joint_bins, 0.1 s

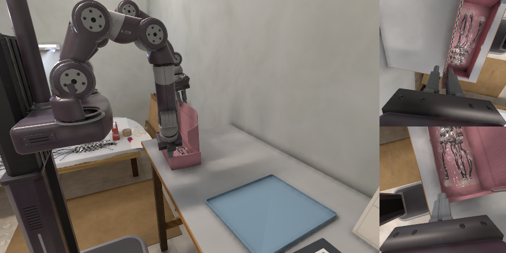R joints -6 26 63 89 109 28 -6, 359 -55 79, 12 46 -88, 99 -12 7, 0. L joints -3 34 11 97 1 29 89, 510 165 237, 13 -1 -99, -99 6 -14, 20. Torso joints 773. Base. Camera 123 -860 503, 36 87 -34, 92 -39 -3

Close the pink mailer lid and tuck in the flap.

128 128 128 128 128 128 128 0 128 128 128 128 128 128 128 54 128 128 128 128
